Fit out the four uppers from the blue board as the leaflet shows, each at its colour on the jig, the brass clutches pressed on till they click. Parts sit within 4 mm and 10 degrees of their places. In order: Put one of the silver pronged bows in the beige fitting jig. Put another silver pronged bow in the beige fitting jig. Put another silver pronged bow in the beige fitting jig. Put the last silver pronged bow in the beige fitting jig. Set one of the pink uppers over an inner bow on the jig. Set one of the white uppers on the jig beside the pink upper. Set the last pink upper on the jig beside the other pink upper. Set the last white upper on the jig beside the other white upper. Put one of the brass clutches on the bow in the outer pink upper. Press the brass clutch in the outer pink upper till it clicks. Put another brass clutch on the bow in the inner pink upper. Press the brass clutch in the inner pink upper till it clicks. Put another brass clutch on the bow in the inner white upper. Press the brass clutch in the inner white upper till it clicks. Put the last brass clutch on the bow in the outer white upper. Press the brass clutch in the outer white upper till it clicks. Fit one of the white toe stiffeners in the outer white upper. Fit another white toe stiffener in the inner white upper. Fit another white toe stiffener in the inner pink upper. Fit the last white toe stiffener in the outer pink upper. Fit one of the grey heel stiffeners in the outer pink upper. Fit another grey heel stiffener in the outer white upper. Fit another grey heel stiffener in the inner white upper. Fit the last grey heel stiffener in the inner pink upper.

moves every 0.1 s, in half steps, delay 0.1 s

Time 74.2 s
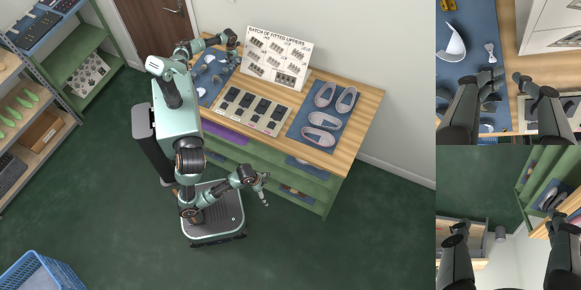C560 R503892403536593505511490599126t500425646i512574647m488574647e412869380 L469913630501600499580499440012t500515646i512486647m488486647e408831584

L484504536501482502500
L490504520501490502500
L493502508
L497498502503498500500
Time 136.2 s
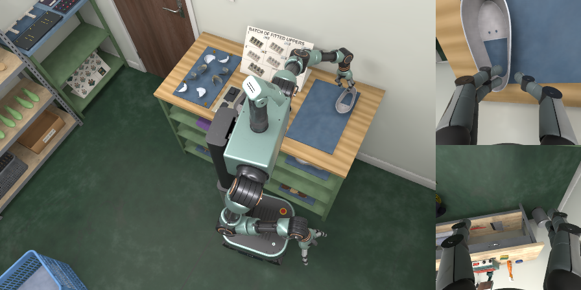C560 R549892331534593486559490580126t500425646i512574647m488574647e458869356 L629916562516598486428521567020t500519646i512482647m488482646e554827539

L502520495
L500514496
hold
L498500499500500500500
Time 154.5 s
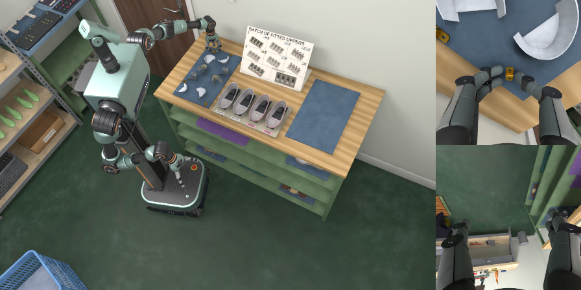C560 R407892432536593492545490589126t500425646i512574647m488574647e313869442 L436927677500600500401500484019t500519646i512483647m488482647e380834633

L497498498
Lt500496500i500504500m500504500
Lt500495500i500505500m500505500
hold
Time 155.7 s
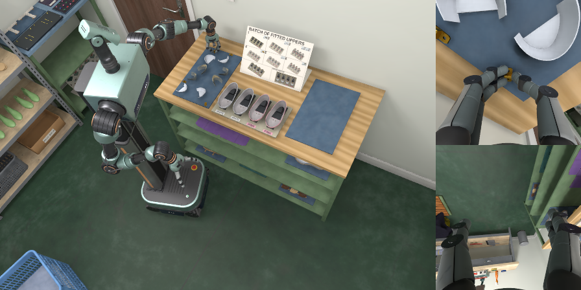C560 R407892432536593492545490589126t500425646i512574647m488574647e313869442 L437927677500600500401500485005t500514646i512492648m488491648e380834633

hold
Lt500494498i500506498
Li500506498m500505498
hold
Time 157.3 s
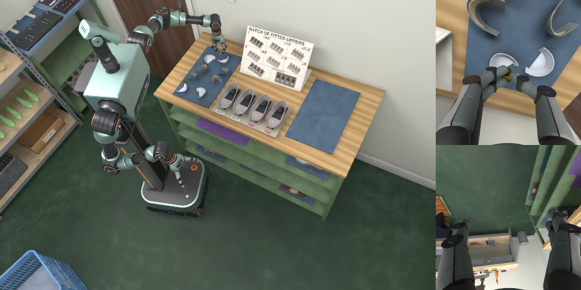C560 R407892432536593492545490589126t500425646i512574647m488574647e313869442 L450908651499600496405500532002t500510645i512491647m488490647e376824640

L558492380494562498500
L556492382495562497500
L557494382493562496500
L555496383493562496500t500497499i500507497m500506498
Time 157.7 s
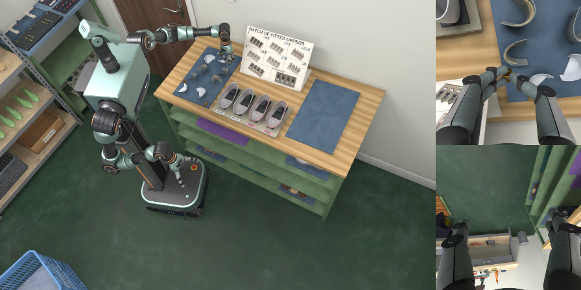C560 R407892432536593492545490589126t500425646i512574647m488574647e313869442 L462907626497600492429503571002t500510645i512491647m488490647e385841626

L557494384493560496500
L556494382493562496500
L556494382492562494500
L556494382492562494500
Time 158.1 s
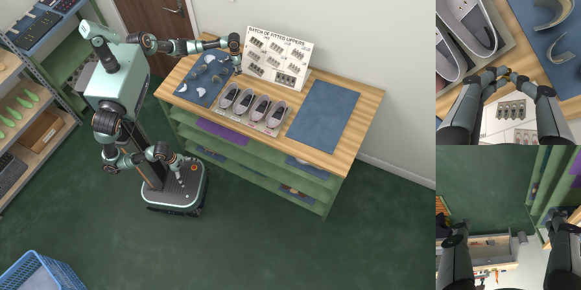C560 R407892432536593492545490589126t500425646i512574647m488574647e313869442 L475906601496599489467509594002t500510645i512491647m488491647e398851607

L553494387493558493500
L549496396493554493500
L544496407494548494500
L535498425496540495500
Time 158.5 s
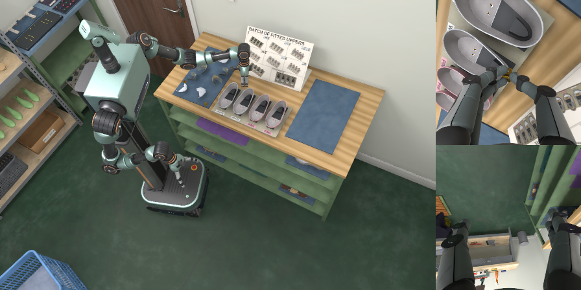C560 R407892432536593492545490589126t500425646i512574647m488574647e313869442 L487906577494599485510515598002t500510645i512491647m488491647e410852587

L526500443496530495500
L517502463498520496500
L511502476497512498500
L502502489498506499500
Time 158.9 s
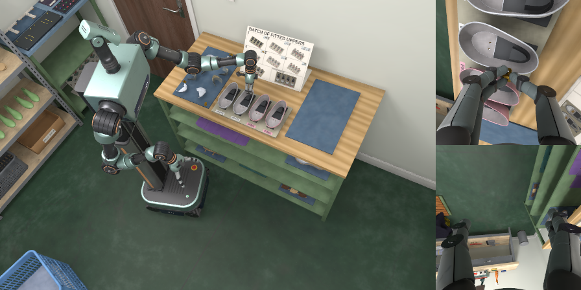C560 R407892432536593492545490589126t500425646i512574647m488574647e313869442 L493906564493599484533517593002t500510645i512491647m488491647e417848577

hold
hold
hold
hold
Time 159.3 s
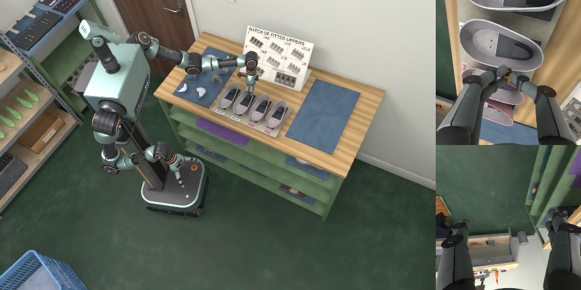C560 R407892432536593492545490589126t500425646i512574647m488574647e313869442 L494907563493598484536518592002t500510645i512491647m488491647e418848576

hold
L499498502
hold
L499498502
hold
L497498501
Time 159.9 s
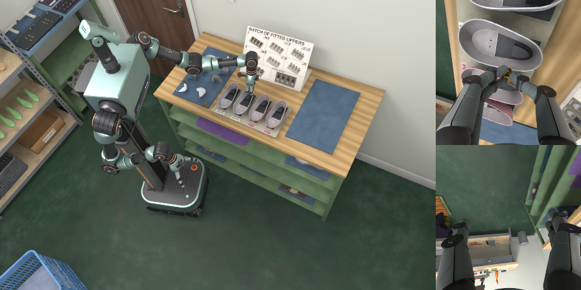C560 R407892432536593492545490589126t500425646i512574647m488574647e313869442 L494907563493598484535518592002t500510645i512491647m488491647e418848576

hold
B504499497
B515498487
Li500508496 B531496473
B543494462
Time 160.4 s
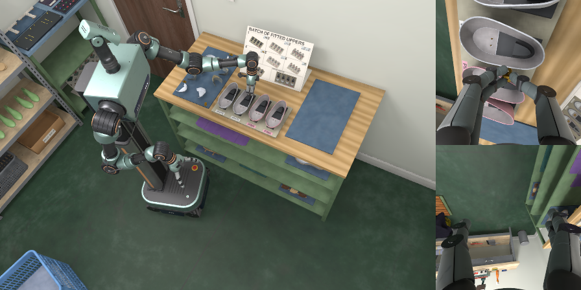C560 R407892431536593492546490588126t500425646i512574647m488574647e314869442 L496906561493598483537518591002t500510645i512491647m488491647e421848574

B550493457
B549493456
B543494462
B529496474
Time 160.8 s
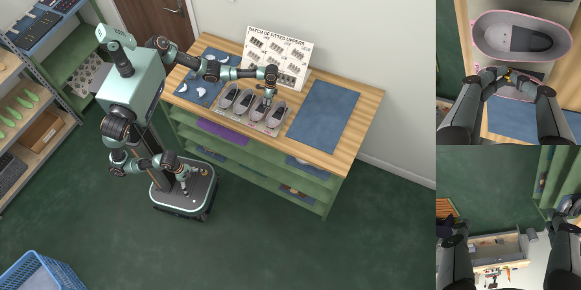C560 R417893415534593488556490582126t500425646i512574647m488574647e324869437 L521907533491598485547518586002t500511645i512491647m488491647e446847555

B513498487
hold
hold
hold
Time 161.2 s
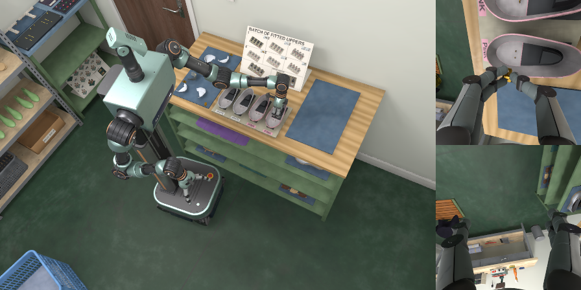C560 R419893408534593486560490579126t500425646i512574647m488574647e326869435 L528907521490598486552517584002t500511645i512491647m488491647e455848548

hold
hold
hold
hold
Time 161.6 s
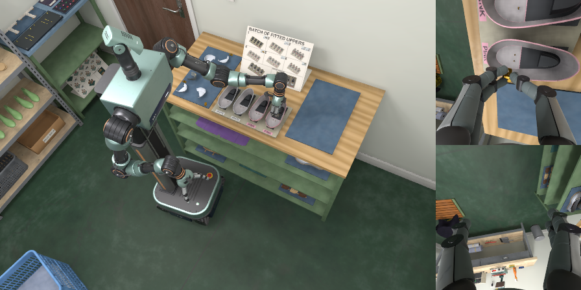C560 R418892408534593486560490579126t500425646i512574647m488574647e327869435 L528907522490598485551518584002t500511645i512491647m488491647e455847547

hold
hold
hold
L498508504
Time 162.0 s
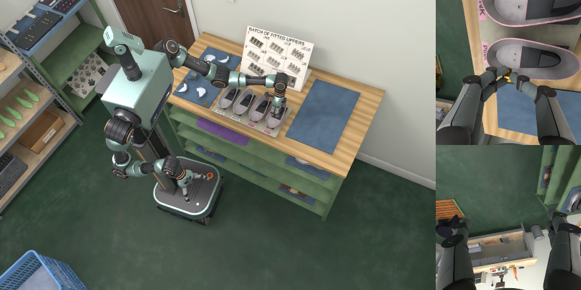C560 R418892408534593486560490579126t500425646i512574647m488574647e327869435 L527907522490598485552518584002t500511645i512491647m488491647e455848548

L500518506
L497532507
L496538505501500498500
L497534503
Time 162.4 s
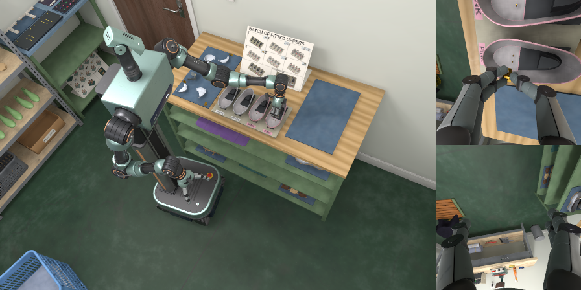C560 R418892408534593486560490579126t500425646i512574647m488574647e327869435 L528911523490598485552518584002t500511645i512491647m488491647e455848548

L497522501
L498508499
L498502499
hold
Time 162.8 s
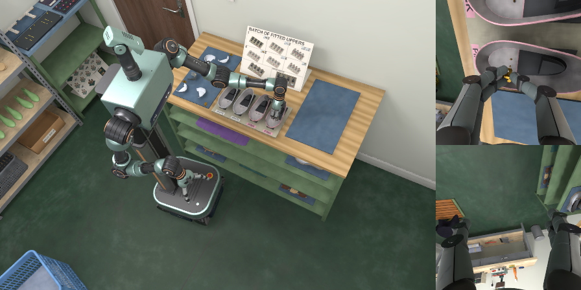C560 R418892408534593486560490579126t500425646i512574647m488574647e327869435 L527916523491599486552517584002t500511645i512491647m488491647e455848547

hold
hold
hold
L492502503497502501500
L486508507495502502500
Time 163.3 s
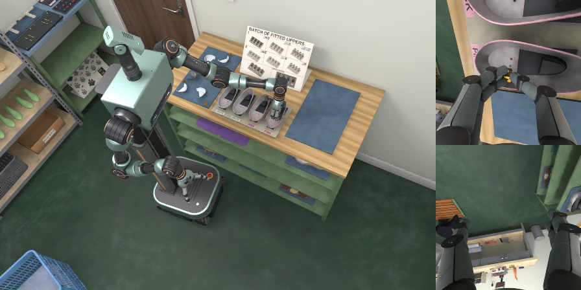C560 R418892408534593486560490579126t500425646i512574647m488574647e327869435 L527917523491599485552517584002t500511645i512491647m488491647e455848547

L483516510495504502500
L485522511495504502500
L488522508
L495516502
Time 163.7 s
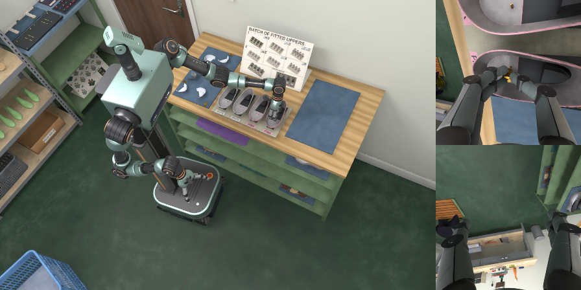C560 R418892408534593486560490579126t500425646i512574647m488574647e327869435 L525921525489598482554521582002t500511645i512491647m488491647e454849549

L496512498
L498508499
hold
hold
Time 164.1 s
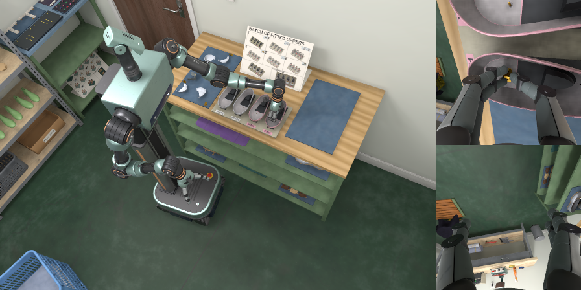C560 R418892408534593486560490579126t500425646i512574647m488574647e327869435 L524924525489598482553521582001t500510645i512492646m488492647e454849549

Lt500495498i500501500m500502499
hold
Lm500499500
Lm500501500
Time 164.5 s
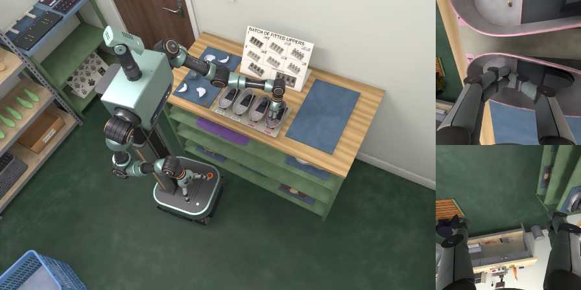C560 R418892408534593486560490579126t500425646i512574647m488574647e327869435 L524923525489598482553521582000t500509645i512494646m488494646e454849549

hold
Lt500498500m500501500
Lt500501500i500501500m500500499
Lt500502500i500498500m500498500
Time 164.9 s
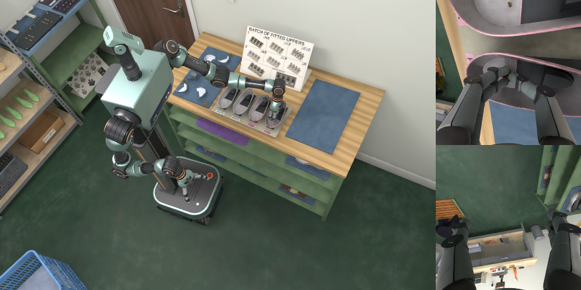C560 R418892408534593486560490579126t500425646i512574647m488574647e327869435 L524923525489598482553521582000t500509645i512494646m488494646e454849549

Lt500503500i500497500m500497500
Lt500504500i500495500m500495501
Lt500507500i500491501m500492501
Lt500508501m500492501
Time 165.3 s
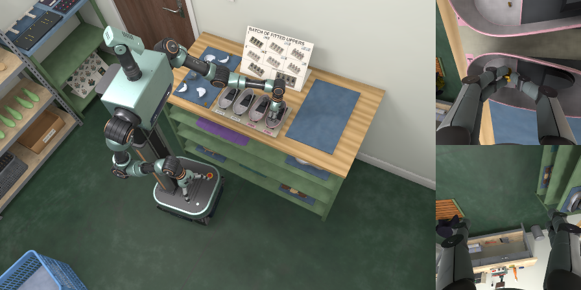C560 R418892408534593486560490579126t500425646i512574647m488574647e327869435 L524924525489598482553521582004t500512645i512491646m488490646e454849549

Lt500508501i500494501
Lt500503500
Lt500501500i500498500
L498494499503502497500t500499500
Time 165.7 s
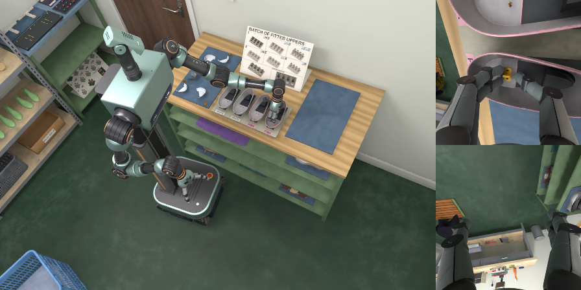C560 R418892408534593486560490579126t500425646i512574647m488574647e327869435 L524924525489598482553521582018t500519645i512484647m488484647e454849549

L498486499509502493500
L493482495517502490500
L490480487521500487500
L484486480518500488500
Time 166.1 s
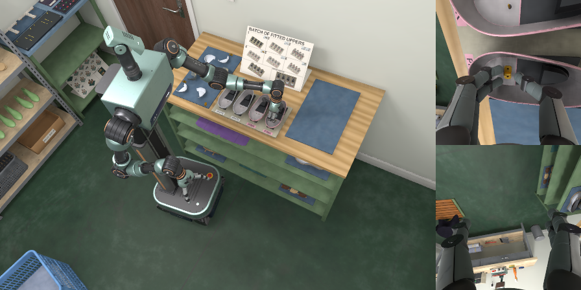C560 R418892408534593486560490579126t500425646i512574647m488574647e327869435 L524921524494599491555511582018t500518645i512483647m488483647e451851548

L481494473515500491500
L483504478509500493500
L489514491
L493522501
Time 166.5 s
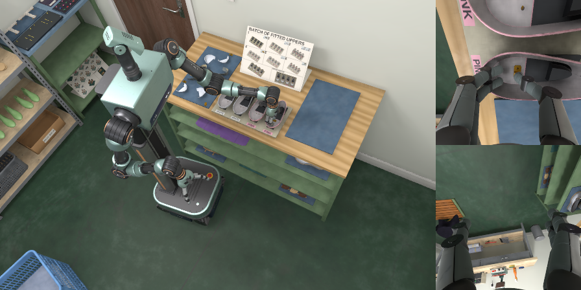C560 R418892408534593486560490579126t500425646i512574647m488574647e327869435 L521921520500600500556500583017t500518645i512483647m488483647e445856543

L493530506
L491538505
L488544503t500503503
L486546503t500505504
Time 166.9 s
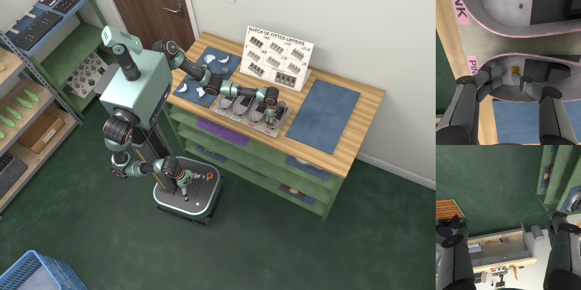C560 R417892408534593486560490579126t500425646i512574647m488574647e328869435 L522922521503600501556498583013t500514642i512483647m488483647e445856543

L487544501499502508500t500506505
L485544500t500508506
Lt500509506
Lt500511507
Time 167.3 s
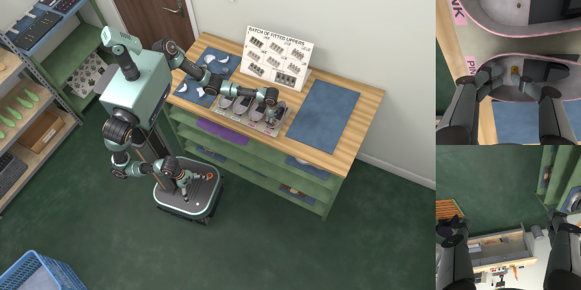C560 R417892408534593486560490579126t500425646i512574647m488574647e328869435 L522922521504600502556496583012t500513642i512483647m488483647e445856543

L486538498t500511507
L488524497t500512507
L493510497t500512506
L496498498
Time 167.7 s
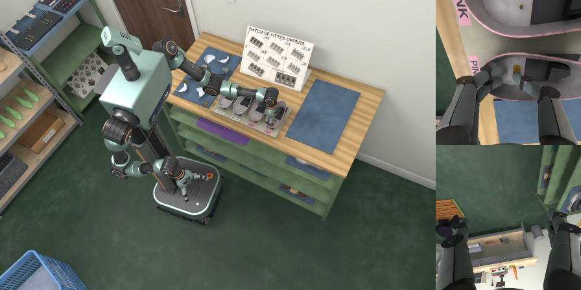C560 R417892408534593486560490579126t500425646i512574647m488574647e328869435 L521921520503600502556497583017t500517646i512483647m488483647e445857543

L498488499t500510503m500499500
L498478504t500507501
L495460511497494501500t500500499
L489444526498484499500t500494497
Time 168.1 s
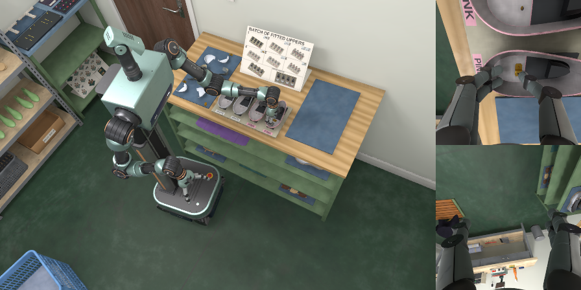C560 R419892408534593486560490579126t500425646i512574647m488574647e328869435 L521918520500600501556500583027t500527649i512483647m488483647e445857543

L483442549500466500500t500493497
L477454579500446500500t500494497
L472472603499430502500
L466486620499418502500
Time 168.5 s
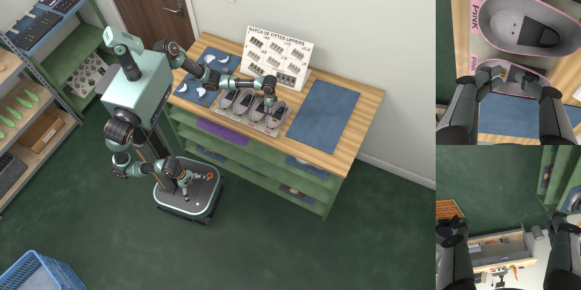C560 R418892408534593486560490579126t500425646i512574647m488574647e327869435 L518908532501600500529499596019t500520646i512483647m488483647e442859552

L466494627500414500500
L464498626500414500500
L463500623500414500500
L465500620500416500500
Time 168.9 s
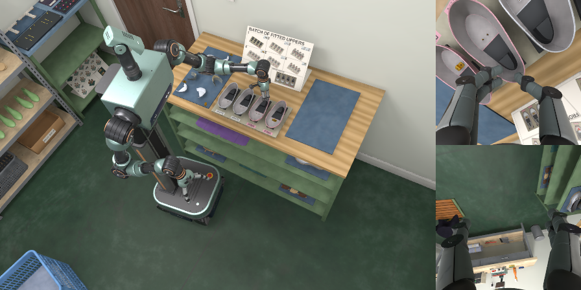C560 R418892408534593486560490579126t500425646i512574647m488574647e327869435 L511907558500600500468500595018t500519645i512483647m488483647e436857577

L470506607500424500500
L475514589500436500500
L479524569500450500500
L483532551500462500500
